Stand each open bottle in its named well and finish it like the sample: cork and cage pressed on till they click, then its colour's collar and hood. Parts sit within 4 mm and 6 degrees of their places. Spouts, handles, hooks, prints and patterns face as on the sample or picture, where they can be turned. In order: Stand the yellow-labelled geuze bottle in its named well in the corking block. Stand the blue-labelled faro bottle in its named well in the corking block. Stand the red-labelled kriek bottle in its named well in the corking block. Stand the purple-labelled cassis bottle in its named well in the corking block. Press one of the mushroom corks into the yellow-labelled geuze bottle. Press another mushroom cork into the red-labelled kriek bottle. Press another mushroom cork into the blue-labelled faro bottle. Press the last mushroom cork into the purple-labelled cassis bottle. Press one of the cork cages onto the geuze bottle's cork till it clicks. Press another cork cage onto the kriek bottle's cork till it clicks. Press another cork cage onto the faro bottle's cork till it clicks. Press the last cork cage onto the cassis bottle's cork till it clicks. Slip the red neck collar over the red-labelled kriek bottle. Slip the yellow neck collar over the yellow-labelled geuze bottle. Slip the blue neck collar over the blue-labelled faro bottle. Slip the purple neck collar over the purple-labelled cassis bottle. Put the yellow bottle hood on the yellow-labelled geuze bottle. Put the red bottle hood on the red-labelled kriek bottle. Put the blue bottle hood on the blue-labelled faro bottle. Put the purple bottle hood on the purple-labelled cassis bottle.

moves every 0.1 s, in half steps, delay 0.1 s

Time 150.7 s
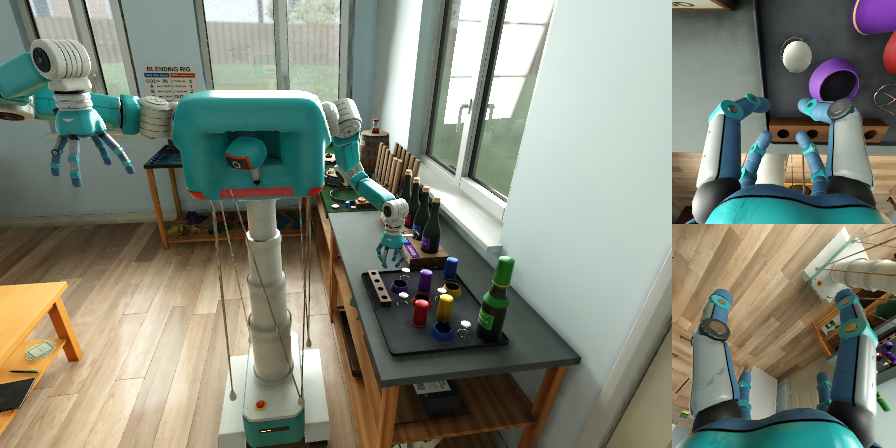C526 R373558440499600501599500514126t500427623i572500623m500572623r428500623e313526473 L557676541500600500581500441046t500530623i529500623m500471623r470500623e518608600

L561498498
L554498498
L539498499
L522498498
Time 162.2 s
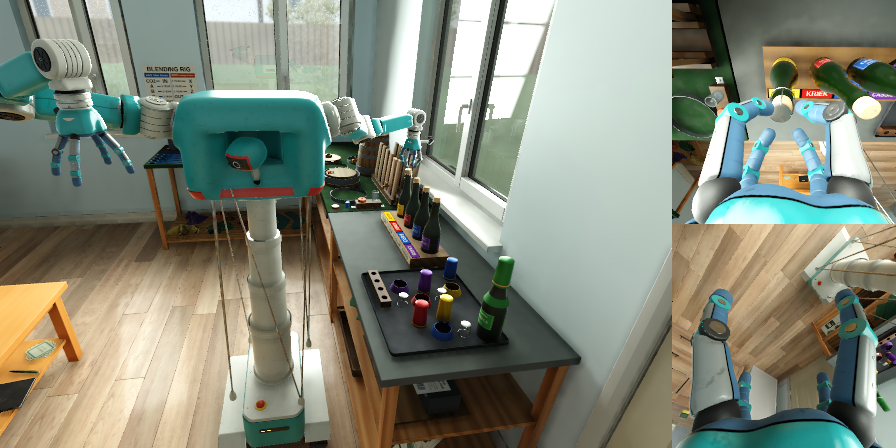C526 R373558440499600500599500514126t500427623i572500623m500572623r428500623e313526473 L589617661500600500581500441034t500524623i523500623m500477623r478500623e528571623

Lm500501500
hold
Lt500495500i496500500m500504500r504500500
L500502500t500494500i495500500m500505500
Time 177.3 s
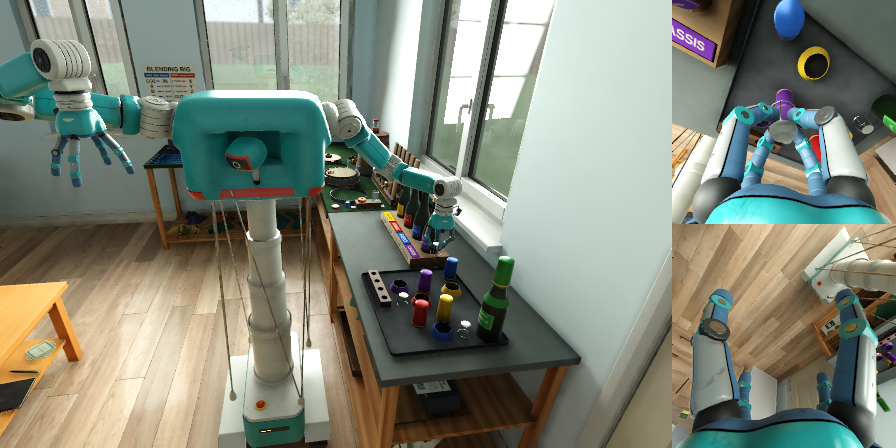C526 R373558440499600501599501514126t500427623i572500623m500572623r428500623e313526473 L591647533500600500599500489015t500514622i515500622m500486622r484500622e550596596

L476442590
L476442590
L476442590e444458562
L476444590e436470551
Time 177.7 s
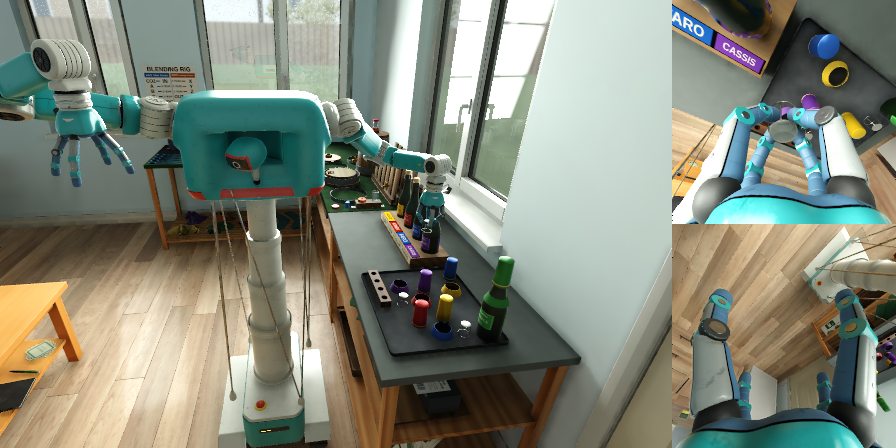C526 R373558440499600501599501514126t500427623i572500623m500572623r428500623e313526473 L586635553500600500599500489015t500514622i515500622m500486622r484500622e539587611

L477448593e432470546
L481454598e433462545
L485458599e435456541
L489462600e439468530
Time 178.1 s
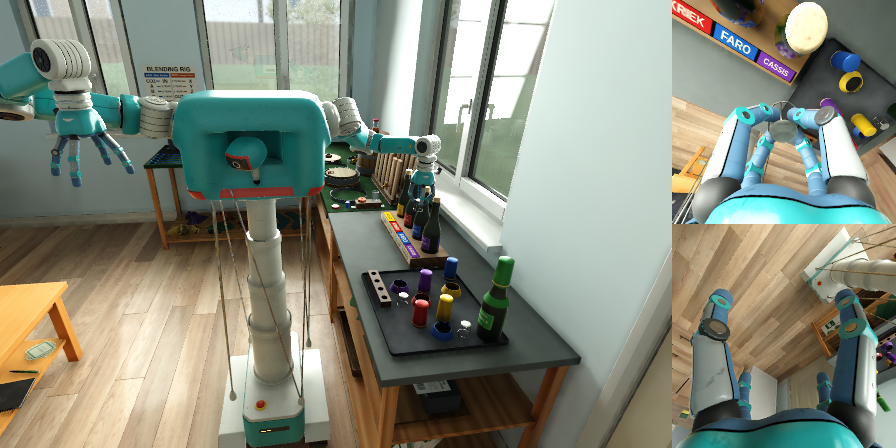C526 R373558440499600501599501514126t500427623i572500623m500572623r428500623e313526473 L582624574500600500599500489015t500514622i515500622m500486622r484500622e524578621

L495466601e444492514
L502470605e455500506
L509472604e470488508
L517472604e486484508
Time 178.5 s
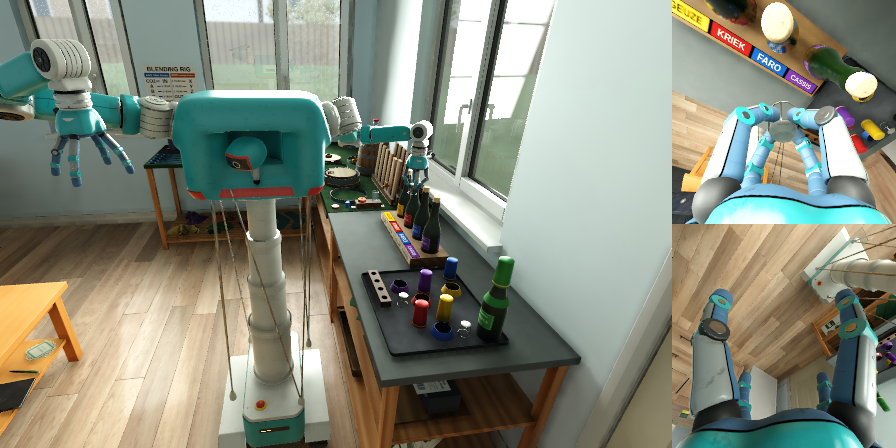C526 R373558440499600501599501514126t500427623i572500623m500572623r428500623e313526473 L581617597500600500599500489015t500514622i515500622m500486622r484500622e514576624

L523470601e501488505
L530472600e517488503
L535474596e530488501
L534478586e532486500
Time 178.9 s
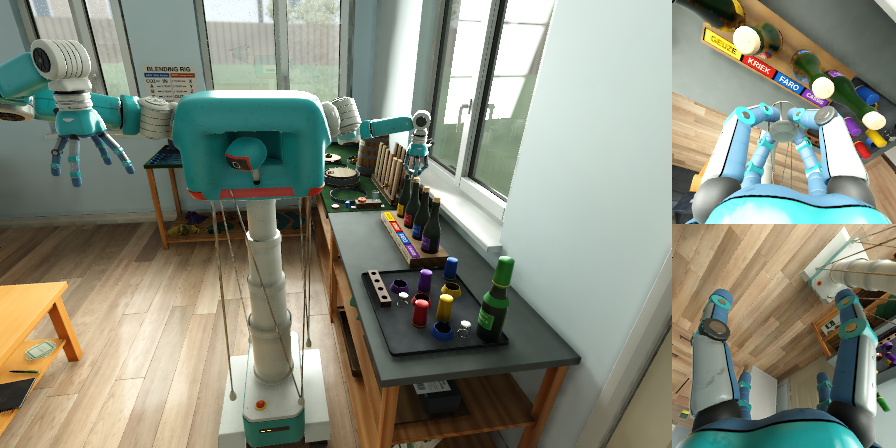C526 R373558440499600501599500514126t500427623i572500623m500572623r428500623e313526473 L587611619500600500599500489015t500514622i515500622m500486622r484500622e517573624

L530482572e532486500
L520492550e523490499
L510502527
L505502512
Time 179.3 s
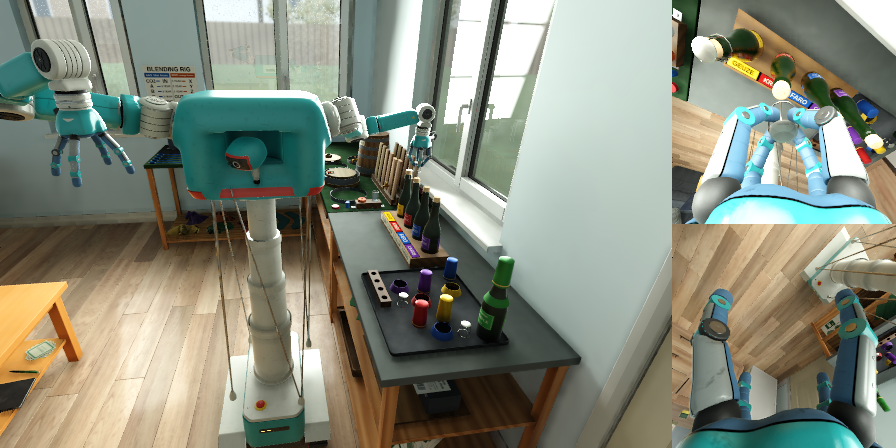C526 R373558440499600501599501514126t500427623i572500623m500572623r428500623e313526473 L592609633500600500599500489015t500514622i515500622m500486622r484500622e522571624

L501500503
hold
hold
hold
hold
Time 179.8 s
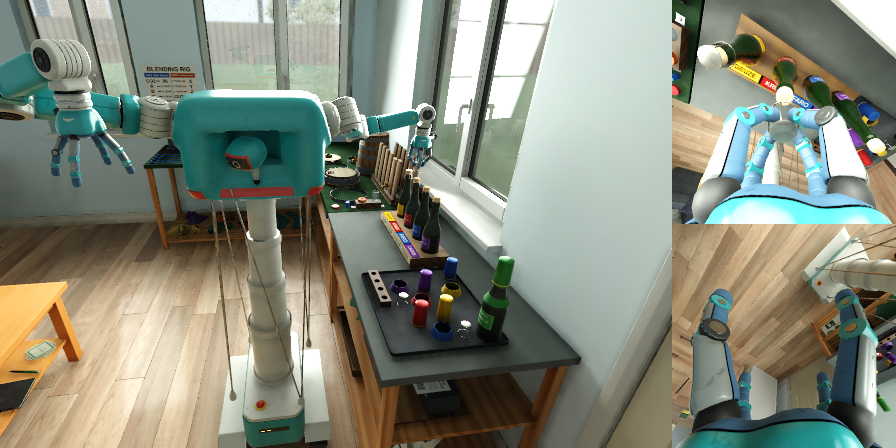C526 R373558440499600501599501514126t500427623i572500623m500572623r428500623e313526473 L593610633500600500599500489015t500514622i515500622m500486622r484500622e522571624

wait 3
L506508501
L511516501
L509522500
L504528500
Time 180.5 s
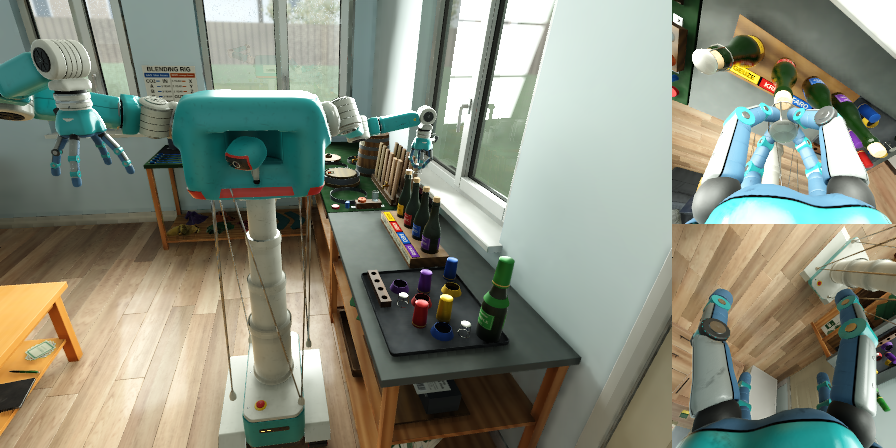C526 R373558440499600501599501514126t500427623i572500623m500572623r428500623e313526473 L594613634500600500599500489015t500514622i515500622m500486622r484500622e523572624

L500532500
L500532500
L500532500
L497534501i501500500
